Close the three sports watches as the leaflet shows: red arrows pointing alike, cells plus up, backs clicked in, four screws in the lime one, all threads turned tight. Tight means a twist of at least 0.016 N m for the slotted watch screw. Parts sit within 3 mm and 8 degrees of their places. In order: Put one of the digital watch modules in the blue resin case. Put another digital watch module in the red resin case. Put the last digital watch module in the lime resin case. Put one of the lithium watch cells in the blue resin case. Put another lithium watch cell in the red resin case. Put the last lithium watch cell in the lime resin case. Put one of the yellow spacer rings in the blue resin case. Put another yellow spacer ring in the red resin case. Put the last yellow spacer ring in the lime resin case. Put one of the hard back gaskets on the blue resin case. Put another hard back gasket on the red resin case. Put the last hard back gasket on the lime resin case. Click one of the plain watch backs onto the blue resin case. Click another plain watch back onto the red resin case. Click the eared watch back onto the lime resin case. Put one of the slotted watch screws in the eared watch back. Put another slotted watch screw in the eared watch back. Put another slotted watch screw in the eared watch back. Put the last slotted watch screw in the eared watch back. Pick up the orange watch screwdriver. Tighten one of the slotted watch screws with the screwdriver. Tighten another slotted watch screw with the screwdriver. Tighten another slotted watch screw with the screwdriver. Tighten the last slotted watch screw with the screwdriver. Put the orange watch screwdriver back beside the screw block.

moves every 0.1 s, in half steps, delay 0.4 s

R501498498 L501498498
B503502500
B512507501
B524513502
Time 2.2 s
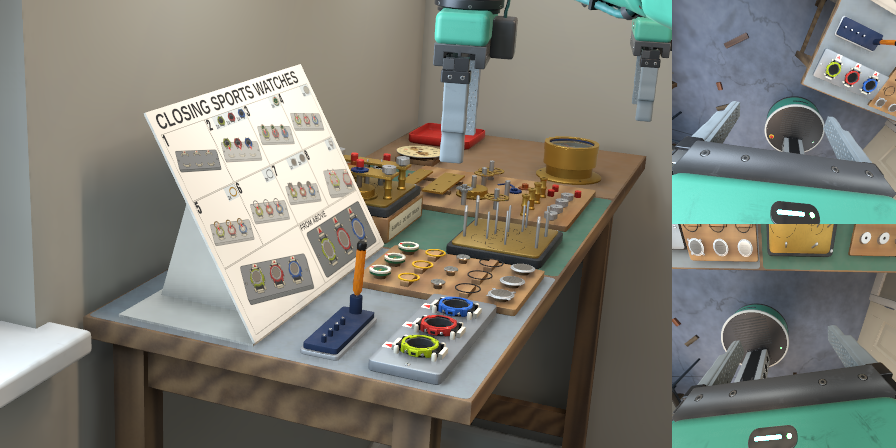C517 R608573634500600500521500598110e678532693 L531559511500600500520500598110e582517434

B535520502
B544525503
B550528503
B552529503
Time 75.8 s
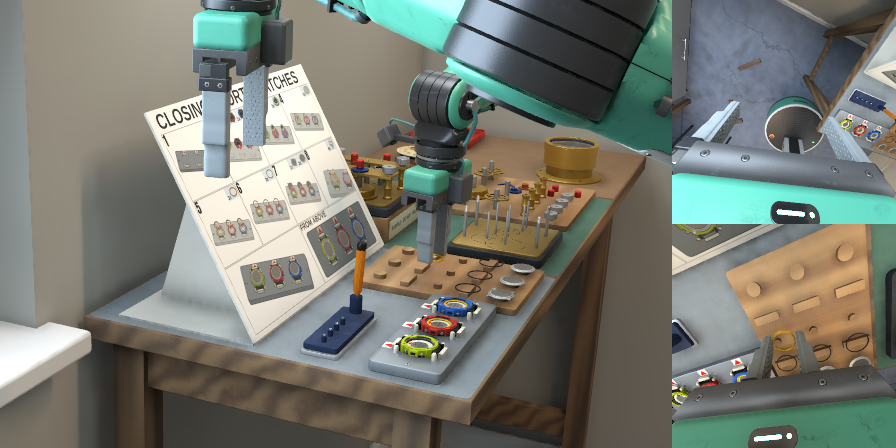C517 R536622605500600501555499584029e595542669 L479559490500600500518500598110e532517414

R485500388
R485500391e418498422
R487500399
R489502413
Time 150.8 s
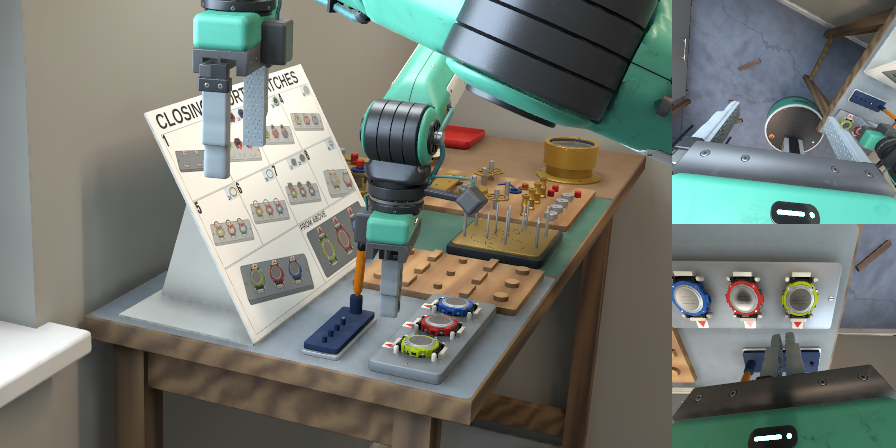C517 R518622561500600500465500406006e559533637 L479559490500600500518500598110e532517414

R475502515502568501500
R479504513502560501500
R486510510499544502500
R491512506499528502500
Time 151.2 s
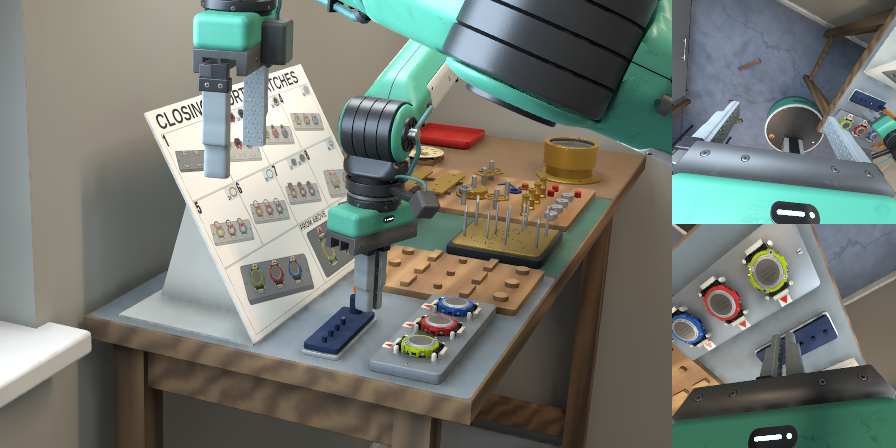C517 R511622565500600500418500443006e559532636 L479559490500600500518500598110e532517414

hold
R500500500500504500500
R502498501
Re497494493
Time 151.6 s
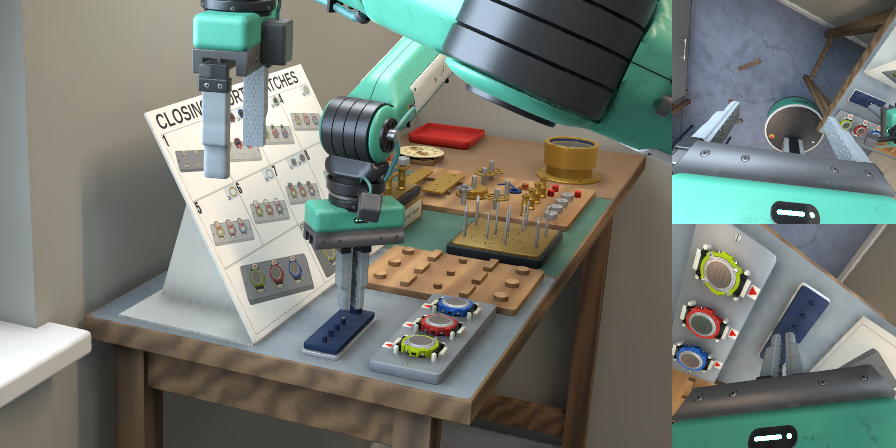C517 R507624567500600500403500475006e558533636 L479559490500600500518500598110e532517414

hold
hold
R501508503
R499516504
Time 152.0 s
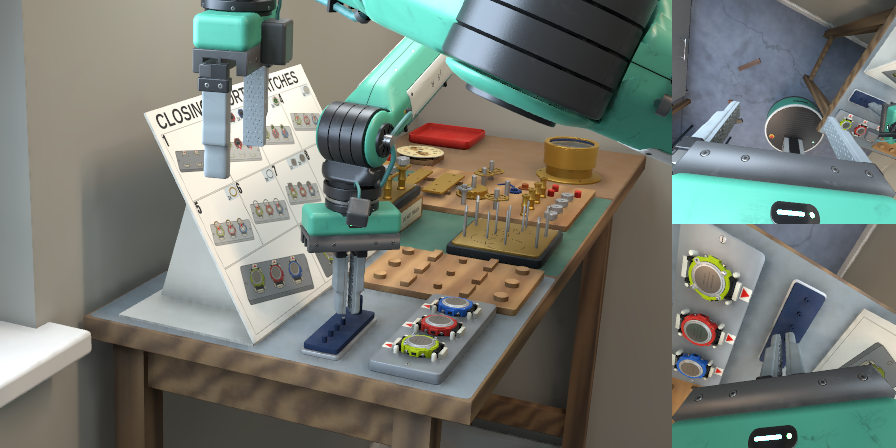C517 R507624567500600500403500477006e558533635 L479559490500600500518500598110e532517414

R499516504
R502512501
hold
hold
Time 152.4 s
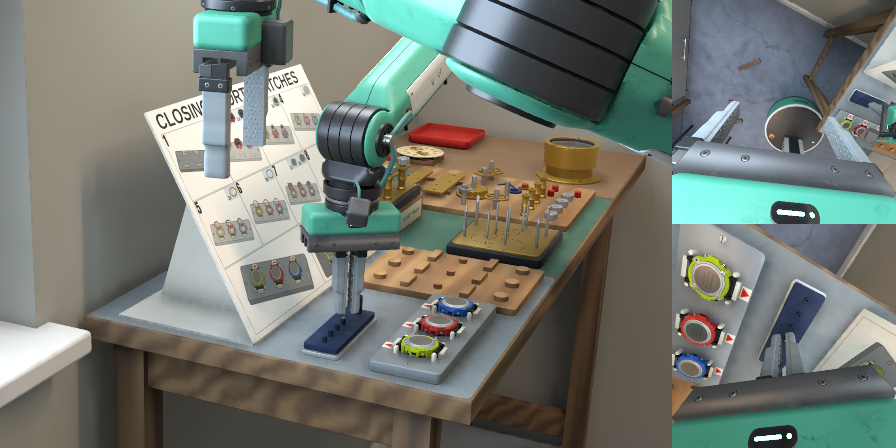C517 R507626567500600500403500477006e558533635 L480559490500600500518500598110e532517414

hold
R503502499500500500497
hold
hold
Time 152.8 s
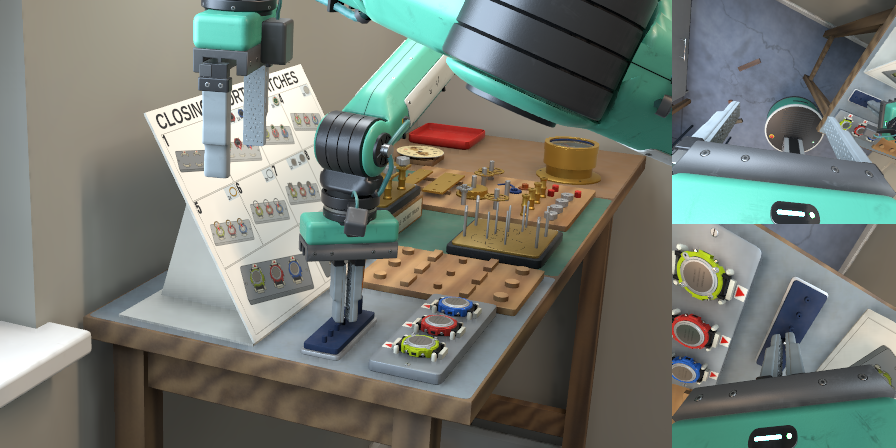C517 R507627568500600500403500477006e557534635 L480559490500600500518500598110e532517414

hold
hold
R503502499500498500507
hold
R503502499500500500500
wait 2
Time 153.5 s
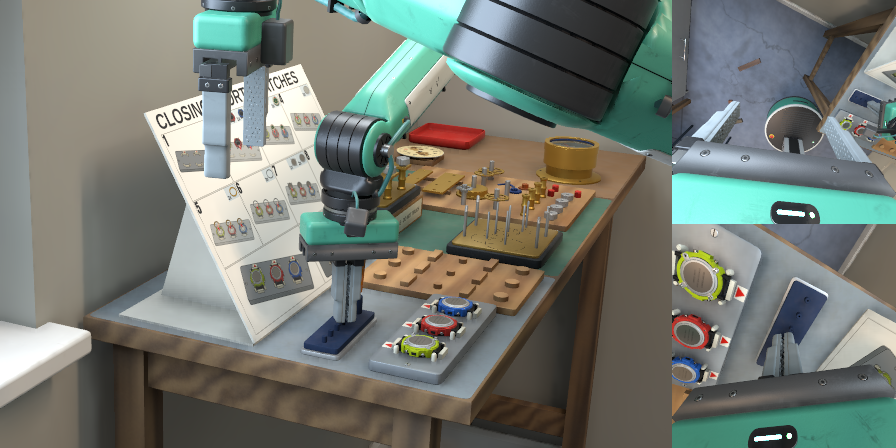C517 R507627568500600501403500476003e557534635 L480559490500600500518500598110e532517414

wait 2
R503494499
R503486499
R507474497500494500500
R514468490500486500500
R531474475500466500500
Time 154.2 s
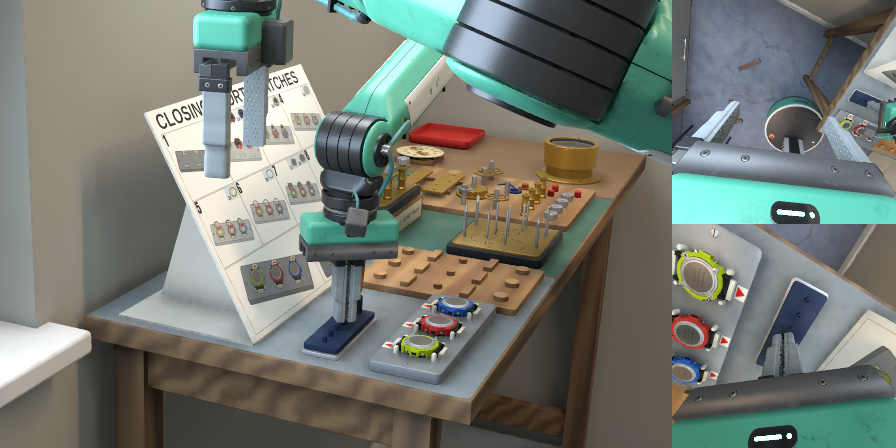C517 R507627568500600501403500476003e557534635 L479559490500600500518500598110e532517414

R548484462500446500500
R555492455500436500500
R556496453501432498500
R559500453501432498500
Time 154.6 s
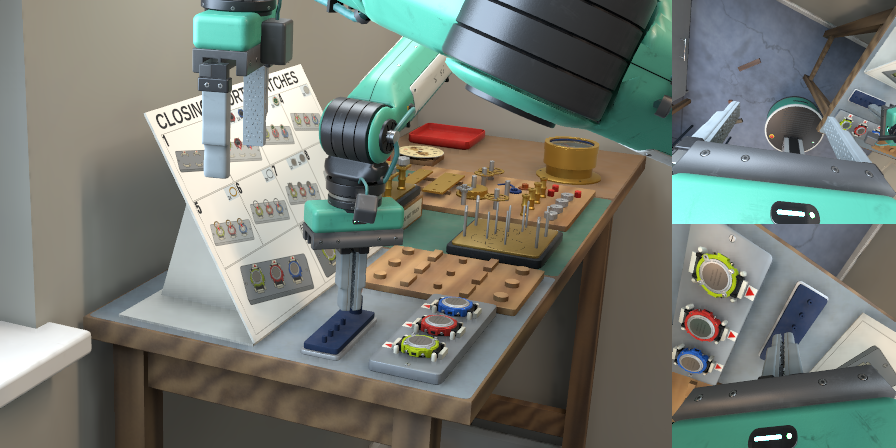C517 R511622564500600501409500458003e558531635 L480559490500600500518500598110e533517414

R559500453498432499500
R555500455498436499500e488498482
R549502461500444500500
R536506472500460500500
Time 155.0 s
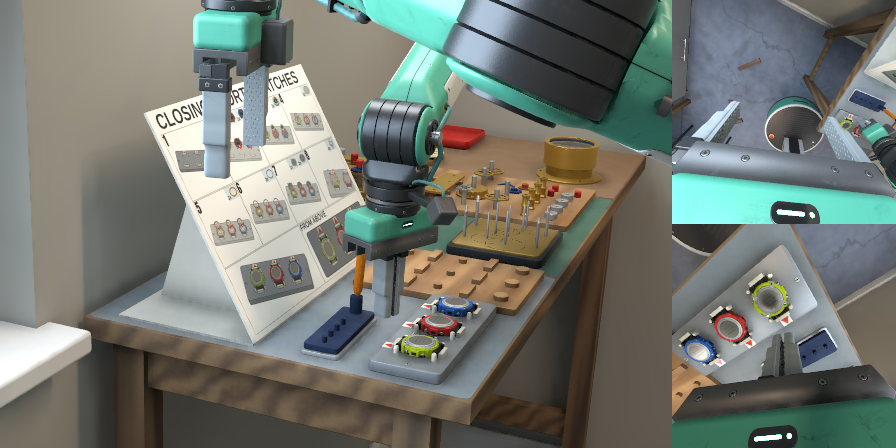C517 R522621555500600501436501423003e557531633 L479559490500600500518500598110e532517414

R523510484500474500500
R512508493
hold
R503500499
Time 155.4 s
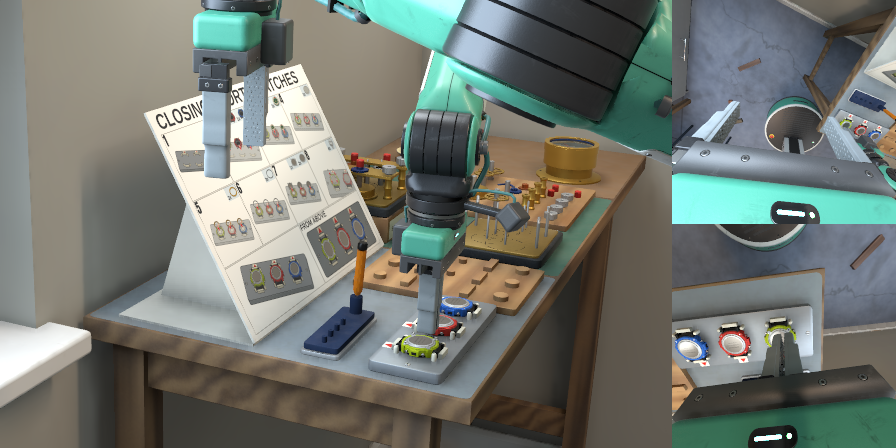C517 R532622546500600501474501403003e554531629 L480559490500600500518500598110e532517414

hold
R500498500
R494498501
R493500500
R497506501
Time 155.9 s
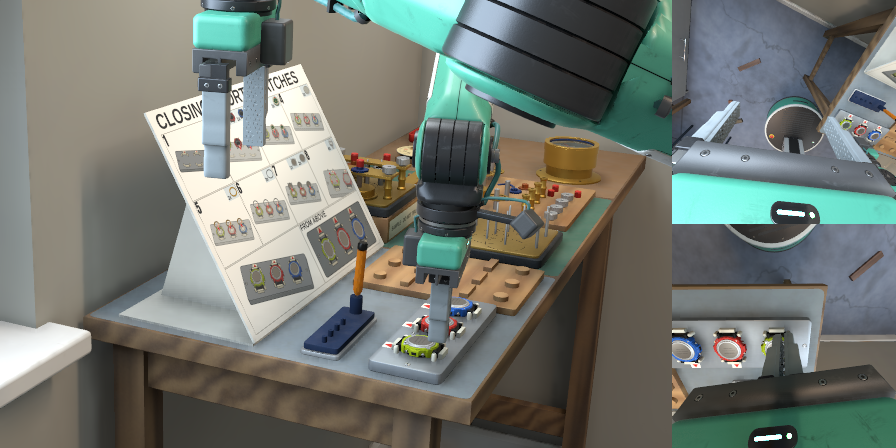C517 R533623546500600501477501403003e553531628 L479559490500600500518500598110e532517414

R500510500
R502510501
R502506501
R502504501
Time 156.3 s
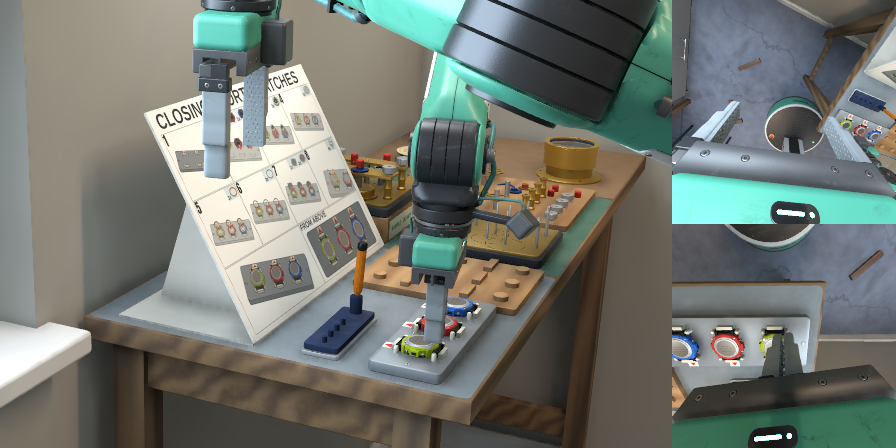C517 R532624546500600501477501403003e553532627 L479559490500600500518500598110e532517414

R502502501
hold
R502500501
hold
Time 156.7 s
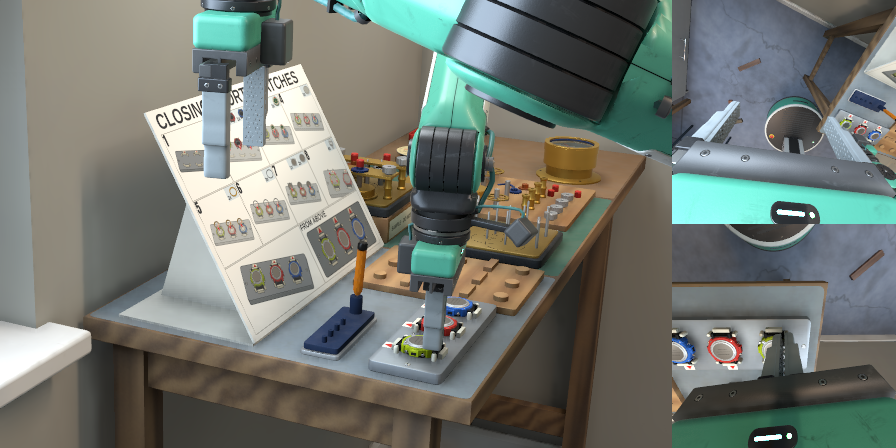C517 R532626546500600501477501403003e553533627 L479559490500600500518500598110e532517414

hold
R502500501498498499510
R502500501498498499507
R502500501500500500500
hold
R502496501
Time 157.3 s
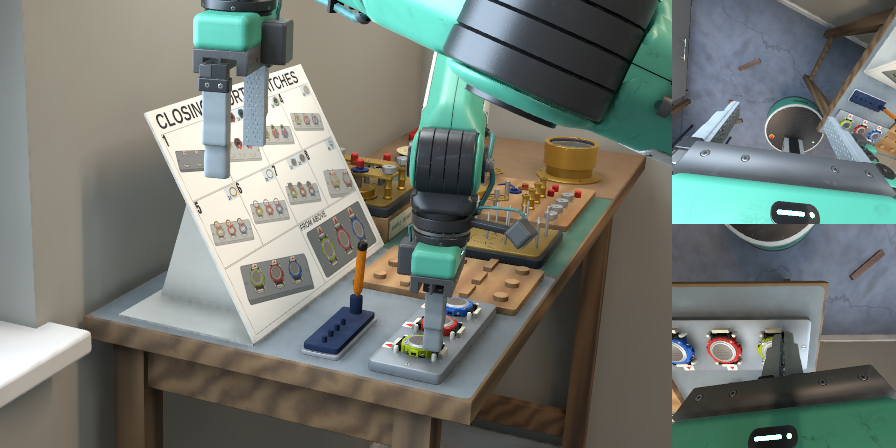C517 R532626546500600500477500403013e553534627 L479559490500600500518500598110e532517414

R502492501
R494484501500498500500
R483476500500492500500
R460472499500480500516
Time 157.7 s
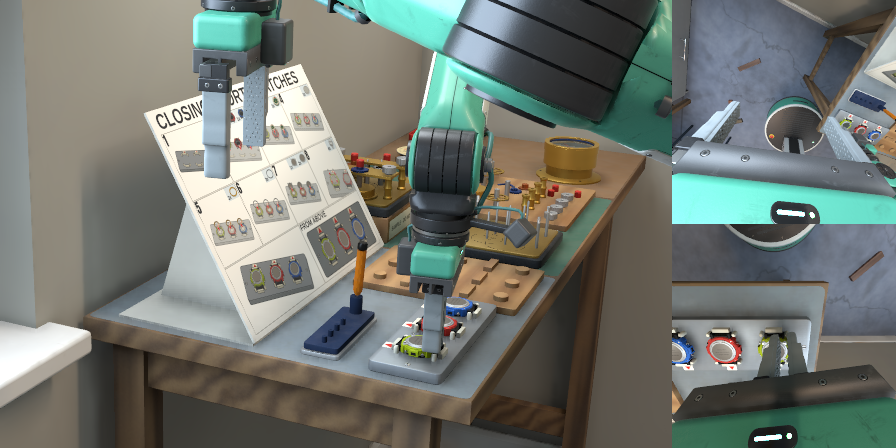C517 R531626546500600500477500403010e553533627 L479559490500600500518500598110e532517414

R430470496499468502500
R410470497500460500500
R400472497500454500500e481506468
R403470507500446500500
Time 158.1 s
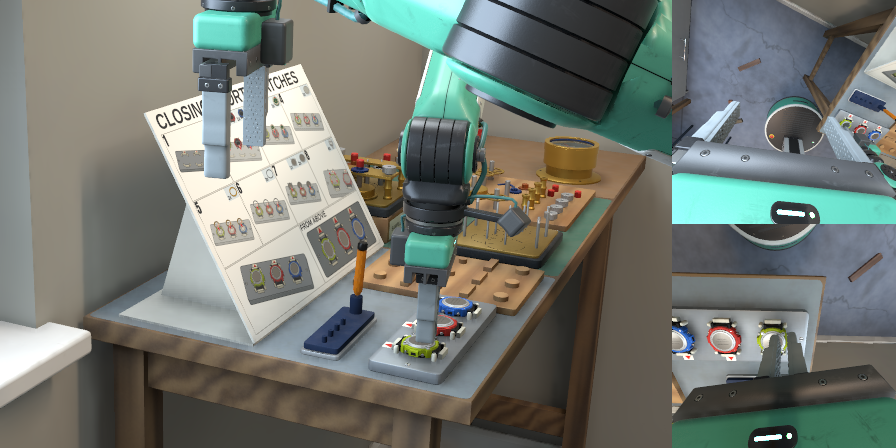C517 R527622546500600500484501401020e553532627 L480559490500600500518500598110e532517414

R417466523499436502500
R443462544499430502500
R477460569501426503500
R510460584501426503500
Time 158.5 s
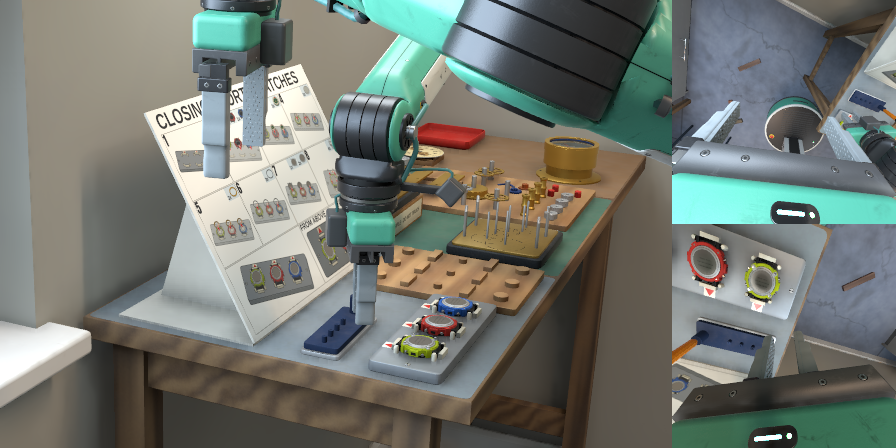C517 R506615545501600501518500402026e550533622 L479559490500600500518500598110e532517414

R534462591500430500500
R545466586500438500500
R546470578500448500500e556492567
R542480563501462498500e547492552
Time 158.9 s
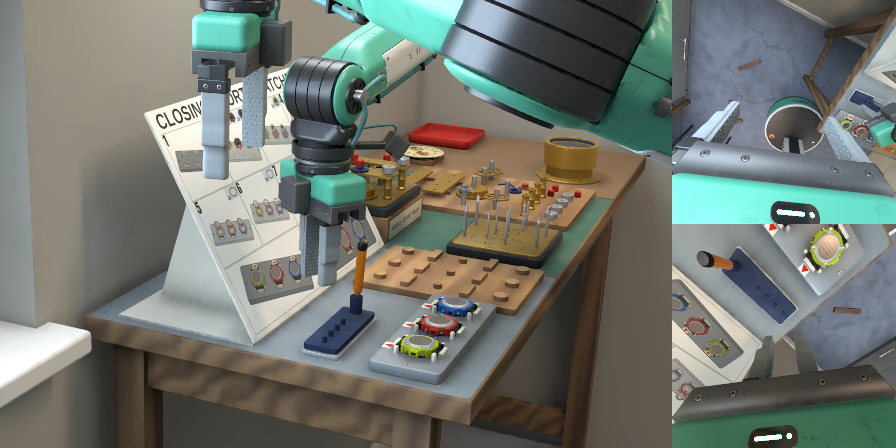C517 R499607558500600500566500425026e555533630 L479559490500600500518500598110e532517414

R531486543501474498500
R519490525500484500500
hold
hold
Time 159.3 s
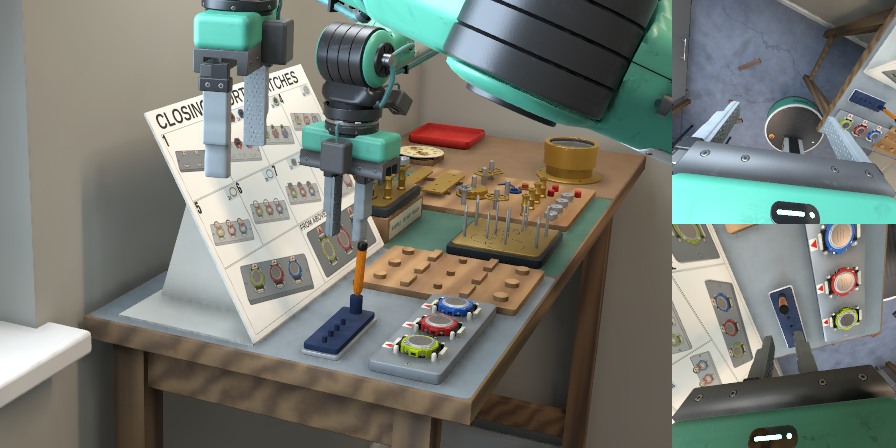C517 R508601575500600500590500456026e567531646 L480559490500600500518500598110e533517414

hold
hold
R507512500502500504500
R510524500504500505500
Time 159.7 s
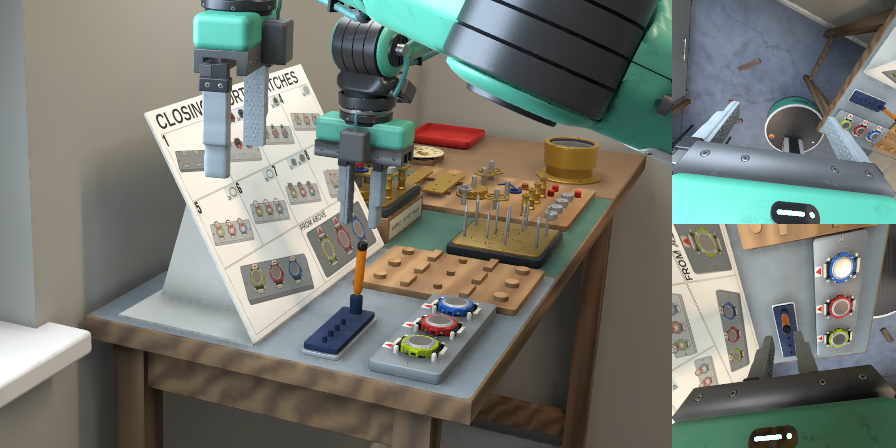C517 R510600578500600500593500463026e570531649 L479559490500600500518500598110e532517414

R509534501504500505500
R506540502502502504500
R502544501
R500542500
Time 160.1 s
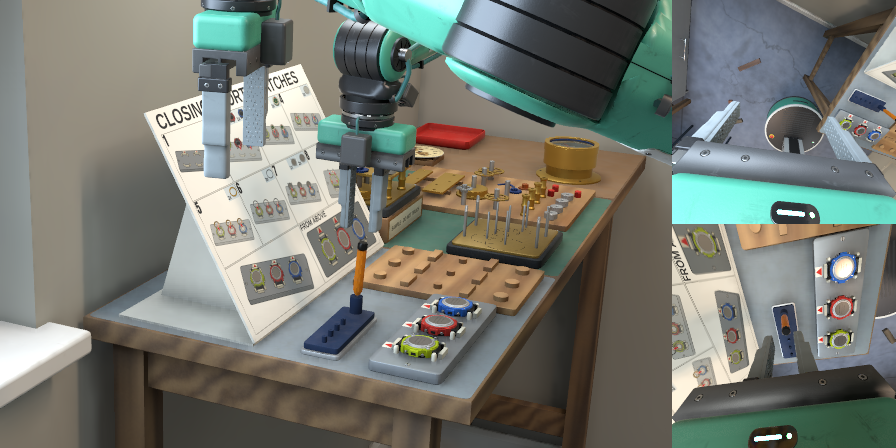C517 R511604578497600502593503463026e570532649 L480559490500600500518500598110e532517414

R502536501
R503526499
R503514499
hold
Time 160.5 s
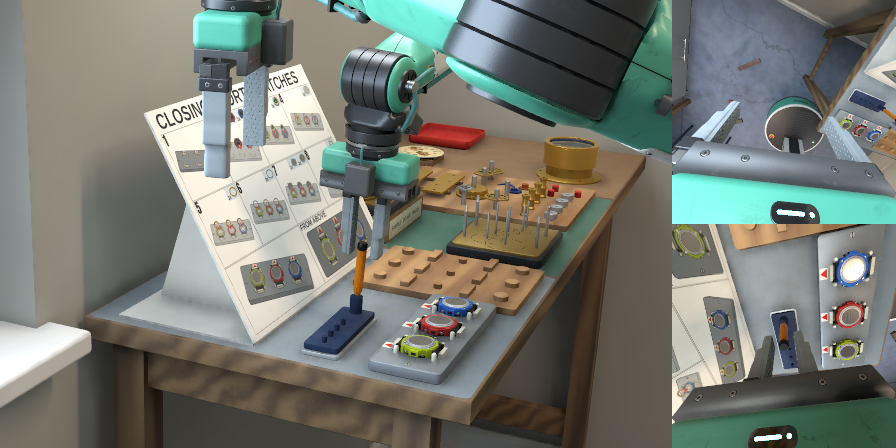C517 R511613579496600502592504462026e568536649 L479559490500600500518500598110e532517414

hold
R500498500499498502474
hold
R503498499500500500500
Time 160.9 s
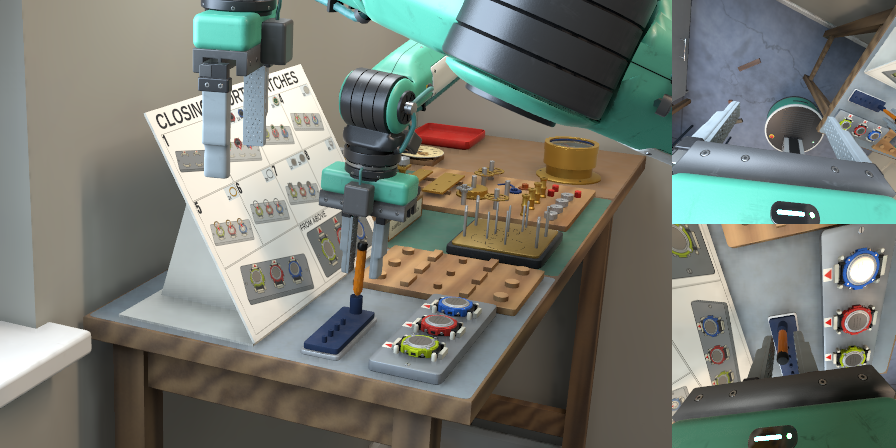C517 R511616579496600502592504462026e568538649 L480559490500600500518500598110e532517414

hold
hold
hold
hold
hold
